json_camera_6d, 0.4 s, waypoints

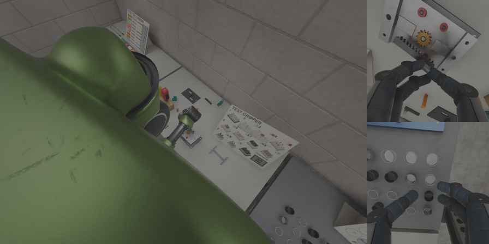R 620 714 484, 0 44 90, -63 70 -34, 30, tips 0 -24 146, 12 23 146, -12 23 146. L 33 17 909, 20 36 91, -90 -29 32, 0, tips 0 7 145, 12 -13 147, -12 -1 143. Base. Camera 930, 0 -43 -90
{"right": {"position": [0.620, 0.714, 0.484], "rotation": [0.778, 0.567, -0.271, -0.628, 0.699, -0.341], "gripper": 0.030, "thumb": [0.000, -0.024, 0.146], "index": [0.012, 0.023, 0.146], "middle": [-0.012, 0.023, 0.146]}, "left": {"position": [0.033, 0.017, 0.909], "rotation": [-0.379, 0.886, -0.265, -0.903, -0.292, 0.316], "gripper": 0.000, "thumb": [0.000, 0.007, 0.145], "index": [0.012, -0.013, 0.147], "middle": [-0.012, -0.001, 0.143]}, "base": [0.000, 0.000, 0.000]}

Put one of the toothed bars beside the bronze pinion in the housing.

{"right": {"position": [0.620, 0.714, 0.484], "rotation": [0.778, 0.565, -0.275, -0.629, 0.698, -0.342], "gripper": 0.030, "thumb": [0.000, -0.024, 0.146], "index": [0.012, 0.023, 0.147], "middle": [-0.012, 0.023, 0.147]}, "left": {"position": [0.030, 0.024, 0.917], "rotation": [-0.329, 0.904, -0.273, -0.922, -0.245, 0.299], "gripper": 0.000, "thumb": [0.000, -0.004, 0.140], "index": [0.012, 0.005, 0.139], "middle": [-0.012, 0.003, 0.141]}, "base": [0.001, 0.000, 0.000]}
